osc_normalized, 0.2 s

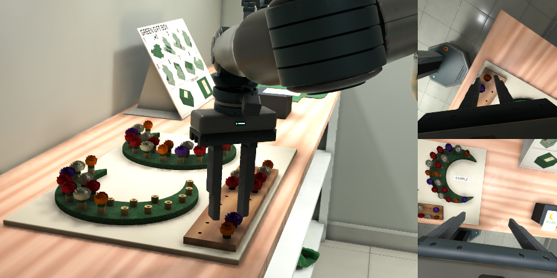R 516 -300 1103, 0 0 -100, 0 -100 0, 128. L 399 341 934, 0 0 -100, 78 63 0, 40. Base. Camera 178 1230 1317, 27 -92 -28, -96 -29 4

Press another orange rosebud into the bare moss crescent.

[-0.002, -0.001, 0.001, 0.000, 0.000, 0.000, -1.00, 0.003, 0.001, -0.112, 0.000, 0.000, 0.000, 0.38, 0.000, 0.000, 0.000]
